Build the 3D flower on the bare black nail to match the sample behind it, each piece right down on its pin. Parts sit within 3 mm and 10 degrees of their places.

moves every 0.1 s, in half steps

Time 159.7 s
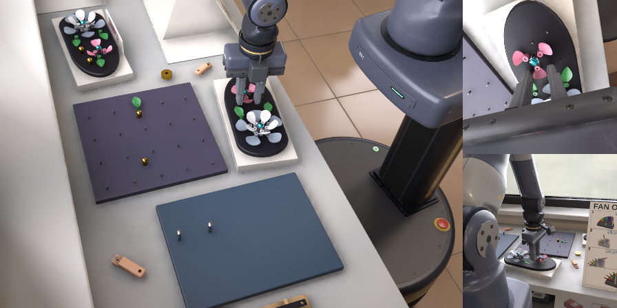C551 R517698441497600496598503518028e548561453

hold
hold
R500498500
R500494500
R501488502
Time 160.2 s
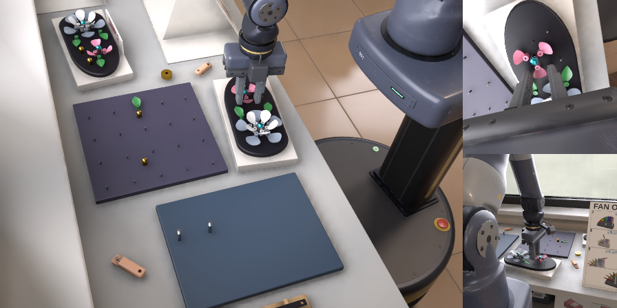C551 R517697441497600496598503518026e548561453

R501480502
R498472501
R490476501500504500500
R477486498500508497493
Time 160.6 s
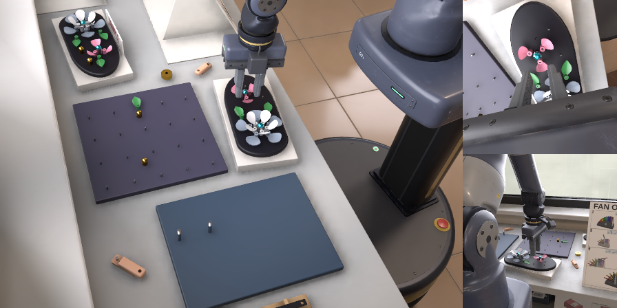C551 R515692441498600497599503516026e552558454

R451494495500514497500
R424498492502520499500
R407500490502524499500
R396502490502528499500
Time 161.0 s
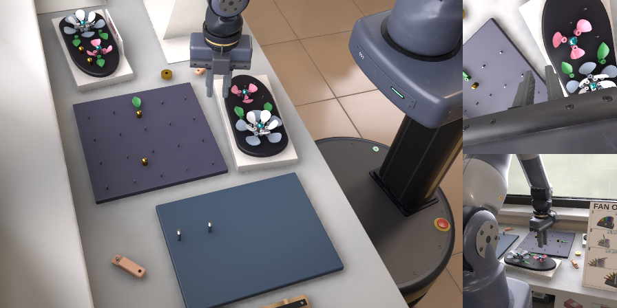C551 R498692439499600498600501500019e546563454

R390502489502530499500
R393500489501530502500
R393500489501530502500
R400500488502528499500
